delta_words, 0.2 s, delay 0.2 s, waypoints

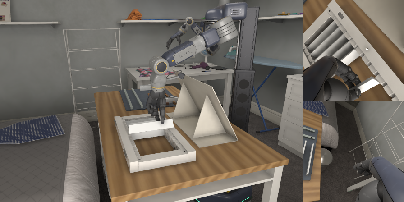R 191 163 1901, 0 100 0, -96 0 29, 96, tips 15 -12 123, 21 106 124, 4 106 125, -13 107 122, -28 104 102. L 37 378 874, 11 85 -52, 23 -53 -82, 1, tips 14 -39 125, 24 -54 126, 6 -56 125, -10 -43 56, -22 -42 51. Base. Camera 490, -1 31 95, 100 2 0

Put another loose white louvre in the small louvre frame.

R away 1 tipaway 0 L right 14 down 22 near 36 tipnear 2 tipright 1 close 1t502488496i499506498m500507496r500500500l501500501 B500500500
